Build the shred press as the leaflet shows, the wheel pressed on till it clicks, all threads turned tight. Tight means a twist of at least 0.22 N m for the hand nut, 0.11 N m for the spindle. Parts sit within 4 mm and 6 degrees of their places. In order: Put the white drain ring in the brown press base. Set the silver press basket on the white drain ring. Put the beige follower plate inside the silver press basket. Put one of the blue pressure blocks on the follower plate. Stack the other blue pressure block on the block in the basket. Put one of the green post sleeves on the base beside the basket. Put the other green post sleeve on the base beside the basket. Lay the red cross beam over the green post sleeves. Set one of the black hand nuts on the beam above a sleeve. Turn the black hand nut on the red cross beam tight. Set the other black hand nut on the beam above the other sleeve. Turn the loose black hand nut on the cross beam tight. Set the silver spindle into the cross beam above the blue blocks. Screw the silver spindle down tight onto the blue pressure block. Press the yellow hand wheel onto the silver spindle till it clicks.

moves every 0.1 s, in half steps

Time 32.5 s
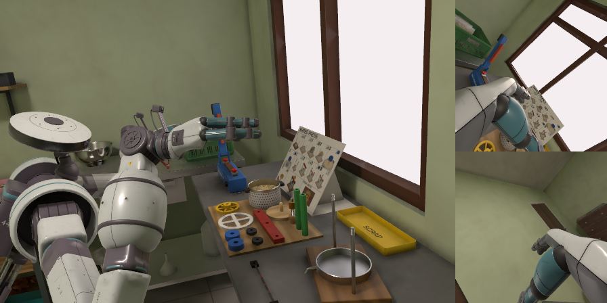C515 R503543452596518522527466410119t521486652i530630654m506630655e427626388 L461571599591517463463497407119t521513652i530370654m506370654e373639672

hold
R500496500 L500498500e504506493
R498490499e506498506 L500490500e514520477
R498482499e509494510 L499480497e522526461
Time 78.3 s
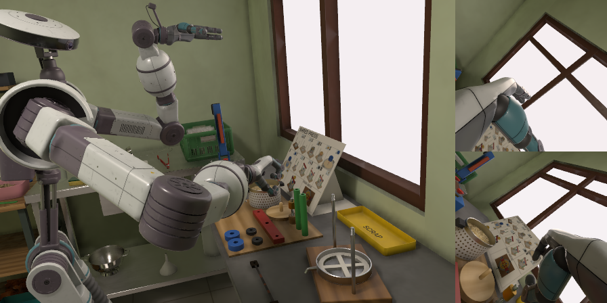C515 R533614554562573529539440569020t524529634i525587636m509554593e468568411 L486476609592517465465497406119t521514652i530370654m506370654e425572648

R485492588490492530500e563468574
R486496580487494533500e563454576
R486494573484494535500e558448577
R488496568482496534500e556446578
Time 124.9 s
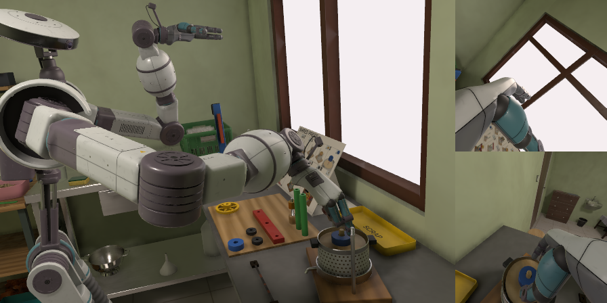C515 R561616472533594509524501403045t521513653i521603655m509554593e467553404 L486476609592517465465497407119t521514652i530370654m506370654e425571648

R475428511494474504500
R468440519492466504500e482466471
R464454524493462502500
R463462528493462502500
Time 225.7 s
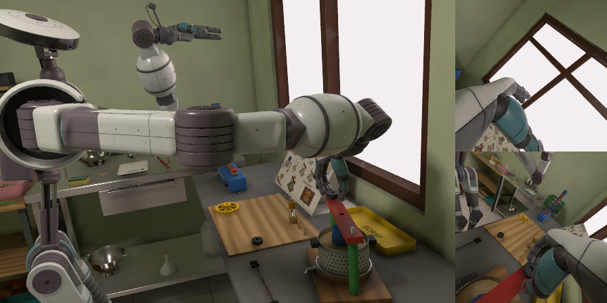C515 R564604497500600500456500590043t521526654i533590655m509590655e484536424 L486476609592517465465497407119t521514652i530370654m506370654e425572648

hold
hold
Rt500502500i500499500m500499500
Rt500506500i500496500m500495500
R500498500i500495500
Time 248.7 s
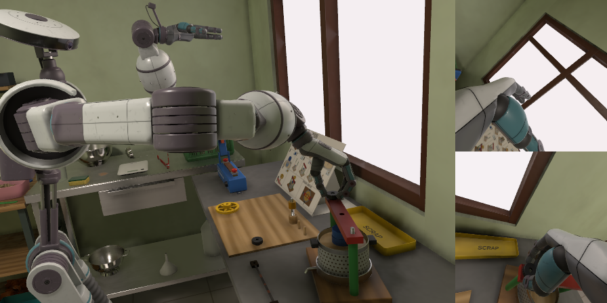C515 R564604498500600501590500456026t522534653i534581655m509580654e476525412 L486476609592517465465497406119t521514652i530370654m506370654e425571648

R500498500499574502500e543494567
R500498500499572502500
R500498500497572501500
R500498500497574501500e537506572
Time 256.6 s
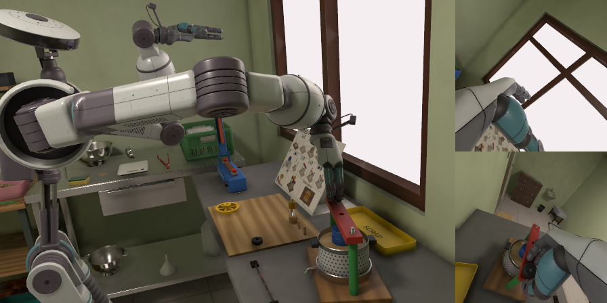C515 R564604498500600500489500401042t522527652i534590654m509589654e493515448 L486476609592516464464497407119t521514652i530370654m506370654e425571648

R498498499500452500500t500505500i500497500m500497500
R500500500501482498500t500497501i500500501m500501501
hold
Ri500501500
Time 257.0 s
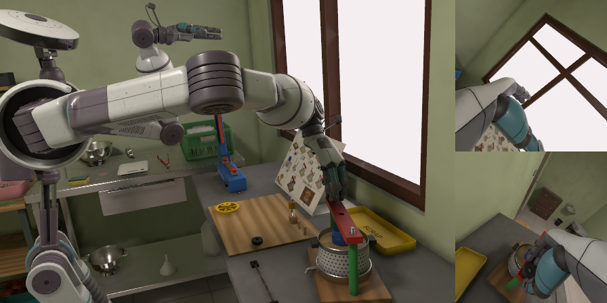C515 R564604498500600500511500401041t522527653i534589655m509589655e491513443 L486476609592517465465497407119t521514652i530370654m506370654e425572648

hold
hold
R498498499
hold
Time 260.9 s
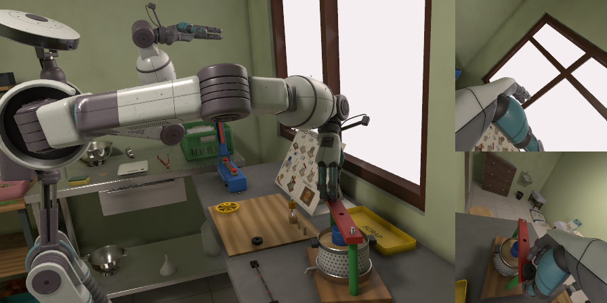C515 R564604498500600500450500413047t521524653i533592654m509592654e495519454 L486476609592517465465497407119t521514652i530370654m506370654e425571648

Rt501501500i500500501
hold
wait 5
R500480500t500499500i500501500m500501500e496472505
R500456500500498500500e494450504
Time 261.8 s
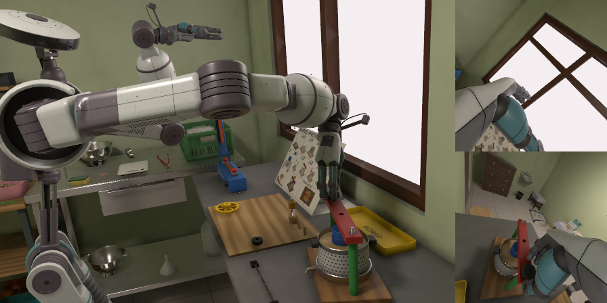C515 R564603498500600500450500413046t521525653i533592655m509592654e494518454 L487476609592517465465497407119t521514652i530370654m506370654e425572648

R497430503501492498500e489444494
R487430502500484500500e487454481
R481428506499474496500
R471442509499466496500
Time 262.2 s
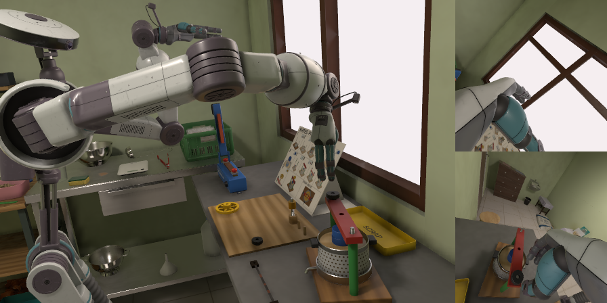C515 R562588498502600500461501408048t521524653i533592655m509593655e492506450 L486476609592516465464497407119t521514652i530370654m506370654e425572648

R464454513500464494500
R459460514500464494500
R457468515498464493500
R456476517497466495500e480472466
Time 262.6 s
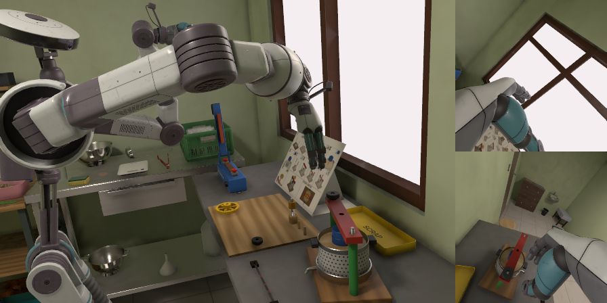C515 R553578502508600501491501400048t521524653i533592655m509593655e487500441 L486476609592516464464497407119t521514652i530370654m506370654e425572648

R456484517497466495500e481476468
R454490516497464495500e483486469
R454494516497464495500e483488469
R457500515499464497500e484490471
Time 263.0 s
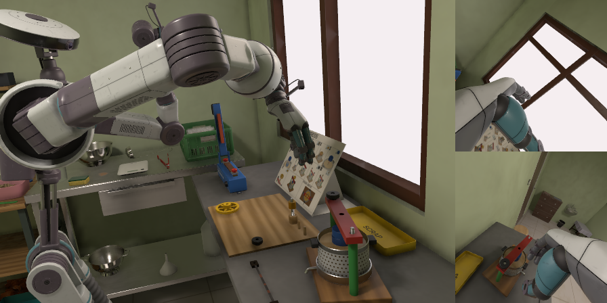C515 R543576505511599501518499402048t521524653i533592655m509593655e483496434 L486476609592516464464497407119t521514652i530370654m506370654e425571648

R457506515496464499500
R459510516496464499500
R461514514496464499500
R464520513498466499500
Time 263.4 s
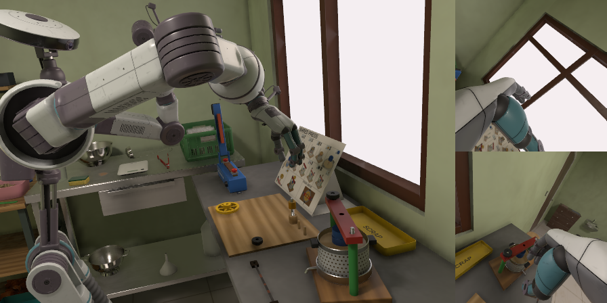C515 R534579509512599502544496410048t521524653i533592655m509593655e481495429 L486476609592517464464497407119t521514652i530370654m506370654e425572648

R465522511498466499500e492518474
R466524512496464501500
R469526511496464501500
R471528511496464499500
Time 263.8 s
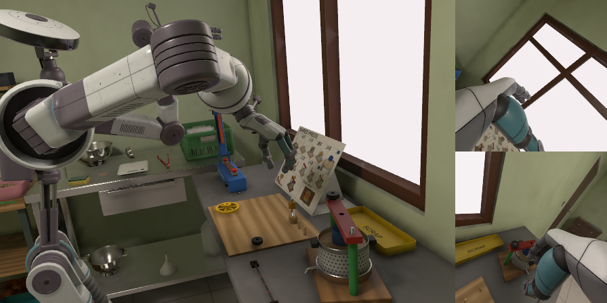C515 R527584511512599502566494425048t521524653i533593655m509593655e479498424 L486476609592517464464497407119t521514652i530370654m506370654e425572648

R471530511498464499500
R471532509498464499500e489510477
R474532508496464499500
R476534509496464499500e491528471
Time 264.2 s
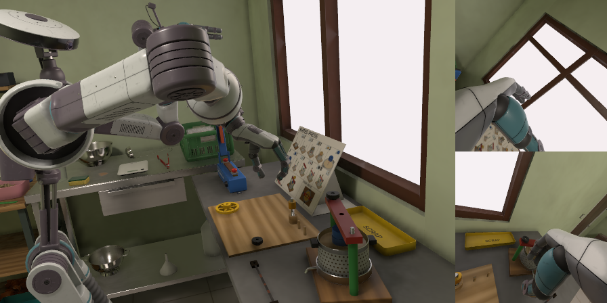C515 R522590513512599502582491443048t521524653i533593655m509593655e478501420 L486476609592516465464497407119t521514652i530370654m506370654e425571648

R476538509496464499500e491548465
R478538507496464499500e488552460
R481538506498464499500
R481540506497464501500
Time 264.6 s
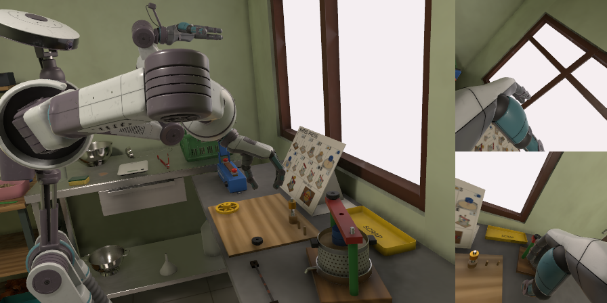C515 R517599515512599502595489471048t521524653i533593655m509593655e476510413 L486476609592517465464497407119t521514652i530370654m506370654e425572648

R481540506497464501500e483536469
R480540508497464501500e481544464
R481544506497464503500
R485544506497464503500
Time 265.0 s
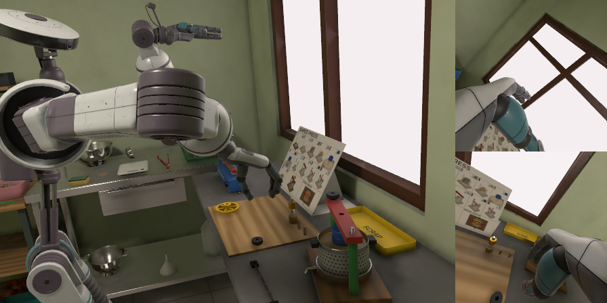C515 R513607517510599502599490495048t521524653i533593655m509593655e472517407 L486476609592516465464497407119t521514652i530370654m506370654e425571648

R485548506497464503500e482532471
R485548506498464506500e481538470
R485550506498464506500
R486552504498464506500
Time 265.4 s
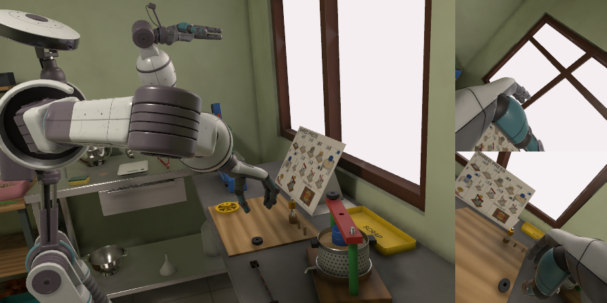C515 R508619518505600501596495526048t521524653i533593655m509593655e469524403 L486476609592517465465497407119t521514652i530370654m506370654e425572648

R488558504497464508500
R488560504497466508500e491534490
R490556505498472506500
R493550502501478504500
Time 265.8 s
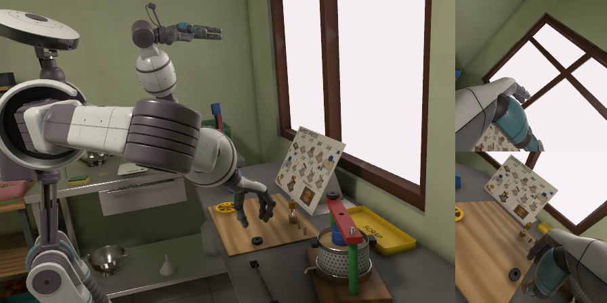C515 R506629519501600499589499546048t521524653i533593655m509593655e468529401 L486476609592517465465497407119t521514652i530370654m506370654e425571648

R497540501501488503500
R498532499502496501500
R500524500
R500520500
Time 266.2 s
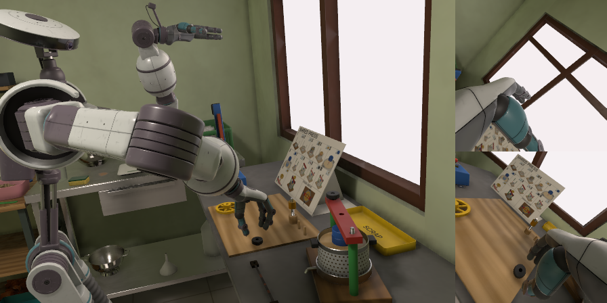C515 R505637519500600500586500551048t521524653i533593655m509593655e468532401 L486476609592517465465497407119t521514652i530370654m506370654e425571648

R500518500500500500500
R500516500
R500512500
hold
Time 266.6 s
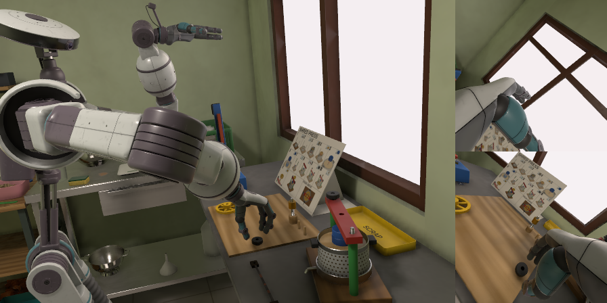C515 R505640519500600500586500551048t521524653i533593655m509593655e469534402 L486476609592517465465497407119t521514652i530370654m506370654e425571648

hold
hold
R502512518e518500521
R506524532
R507538528
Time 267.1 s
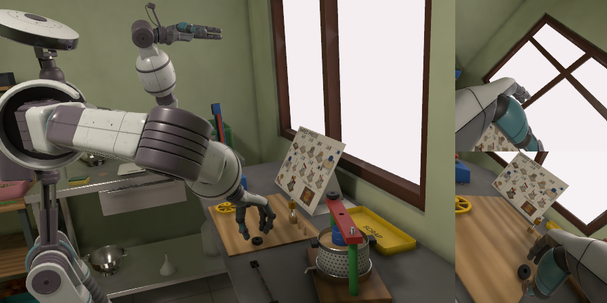C515 R505642521500600500586500551048t521524653i533593655m509593655e472534406 L486476608592517465465497407119t521514652i530370654m506370654e425572648

R505544516
R501540504
R498526499
R499512497
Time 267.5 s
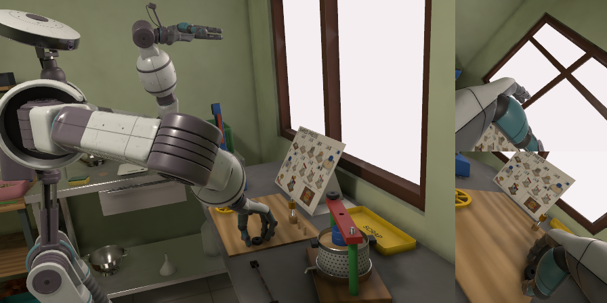C515 R506650525500600500586500551048t521524653i533592655m509593655e475539410 L486476609592517465465497407119t521514652i530370654m506370654e425571648

hold
hold
Rt501498501
Rt501500501i500497500m500498500
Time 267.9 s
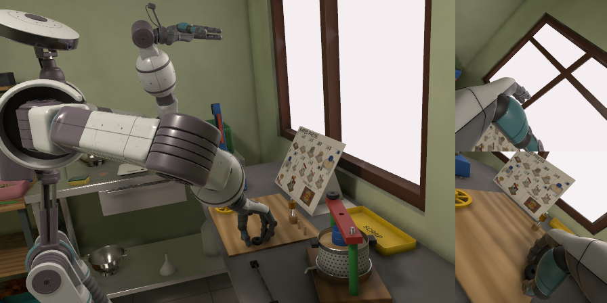C515 R506650524500600500586500551047t521525653i533592655m509593655e475539410 L486476609592517465465497407119t521514652i530370654m506370654e425572648

R501506498t501504501i500494500m500495500
R501502498t501505500m500495500
R500498500t501505500i500494500m500495500e500494500
R502496501t501506500i500494500m500495500
